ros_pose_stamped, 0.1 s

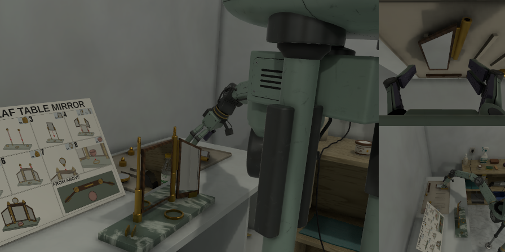R 918 -353 68, 55 21 -81, -36 93 0, 109. Base. Camera -202 530 428, 78 -59 -21, -59 -81 5
pose: {position: {x: 0.9183, y: -0.3532, z: 0.0683}, orientation: {x: -0.173, y: 0.935, z: 0.059, w: 0.304}}
gripper: {position: 0.1090}
base: {forward: 0.0000, left: 0.0000, turn_left: 0.000}

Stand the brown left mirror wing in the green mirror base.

pose: {position: {x: 0.9193, y: -0.3530, z: 0.0656}, orientation: {x: -0.174, y: 0.935, z: 0.057, w: 0.304}}
base: {forward: 0.0000, left: -0.0002, turn_left: 0.000}
